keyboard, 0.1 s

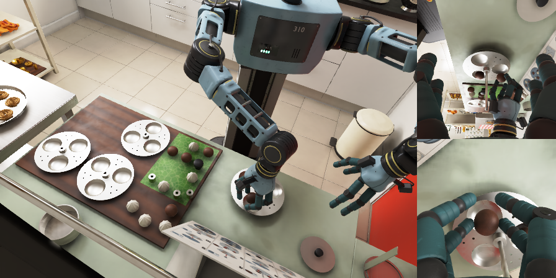R 180 699 377, -15 98 -9, -54 0 84, 21, tips 19 -19 130, 19 18 130, -19 23 131, -19 -24 131. L 405 586 363, -35 92 14, -37 0 -93, 112, tips 19 66 131, 19 -66 131, -19 -66 131, -19 66 131. Base. Camera 776, 7 76 65, 100 -9 0

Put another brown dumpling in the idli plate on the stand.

R> f5 x1
